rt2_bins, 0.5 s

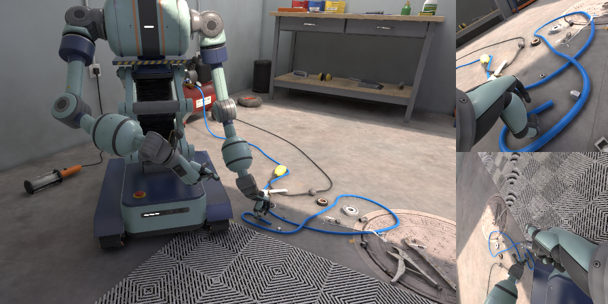R 405 137 375, -66 71 -24, 58 27 -77, 0, tips 64 96 80, 21 44 78, 5 40 70, -12 42 47. L 226 421 19, 17 1 -98, 58 -81 10, 16, tips 17 -25 107, 17 -69 108, 6 -44 75, -10 -40 67. Camera 1337 -36 844, -89 23 -39, 24 97 3

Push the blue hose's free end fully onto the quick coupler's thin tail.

0 128 128 128 128 128 128 255 128 128 128 128 128 128 128 128 128 128 128 128 128 128 115 128 127 128 213 128 128 128 128 128 128 128 128 128 128 128 128
